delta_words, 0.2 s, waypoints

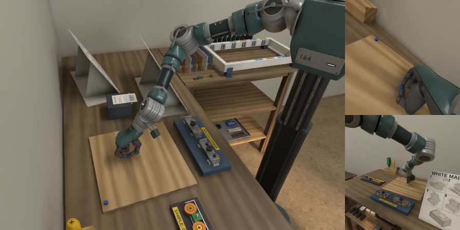R -144 731 685, 0 100 0, -94 1 -35, 1, tips 18 34 106, 19 58 108, 7 43 69, -10 40 61, -21 40 55. Base. Camera 754, 3 60 80, 100 -4 0

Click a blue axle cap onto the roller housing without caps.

R right 65 up 44 away 36 ccw 1 close 1t500501499i500496498m500500498r500501497l500500498
